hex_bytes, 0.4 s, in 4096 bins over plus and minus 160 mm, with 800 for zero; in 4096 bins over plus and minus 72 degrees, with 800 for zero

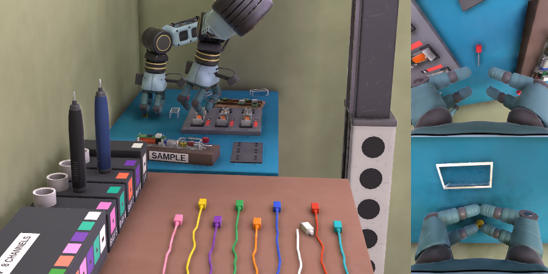R -153 528 1878, -9 100 1, -9 0 -100, 0, tips 19 -6 109, 19 7 109, -19 10 110, -19 -10 110. L -23 452 1644, -18 98 10, -46 1 -89, 23, tips 18 20 109, 19 -20 109, -19 -20 109, -19 19 109. Base. Camera 526, 0 30 95, 100 0 0

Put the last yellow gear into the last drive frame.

8767FB800800800800FFF800800800800800800800800800800800800800800800800800800CAB800800800800800800800800800800800800800800800
